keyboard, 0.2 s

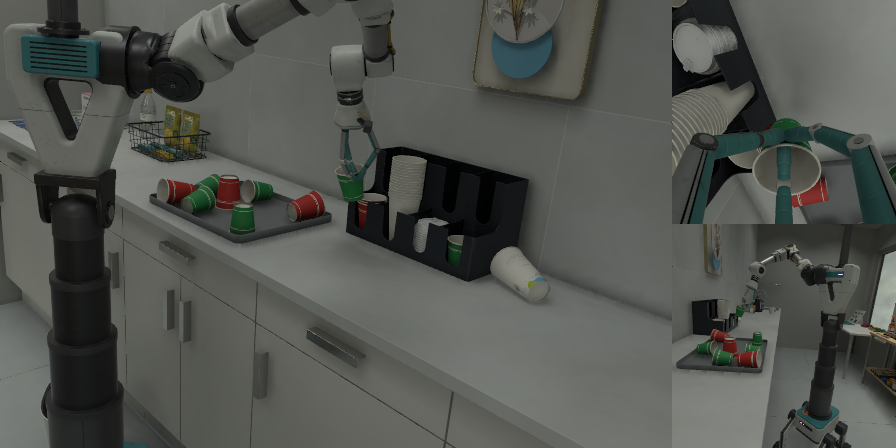R 82 381 1560, 17 94 30, -98 14 10, 0, tips 0 -5 199, 6 3 199, -7 4 198. Base. Camera 1486, 2 31 95, 100 -8 0

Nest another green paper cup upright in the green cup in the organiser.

> d51 s24 i1 e15 j4 x1
